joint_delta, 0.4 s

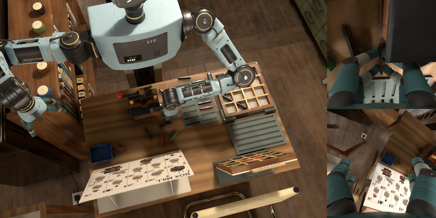R joints 97 102 -65 129 -70 115 91, 286 -395 353, 0 0 -100, -50 87 0, 112, tips 19 -66 131, 19 66 131, -19 66 131, -19 -66 131. L joints 49 36 -94 124 51 -86 92, 248 71 12, -8 0 -100, -100 -2 8, 0, tips 18 6 130, 19 -10 131, -19 -8 131, -19 8 130. Torso joints 749. Base. Camera 686 -37 1232, -35 6 -93, 23 97 -2

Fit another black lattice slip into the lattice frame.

R500500501501501500501500r500500500 L542557536585562463525500t500472481i500543464m500541464r500461467 B500500500
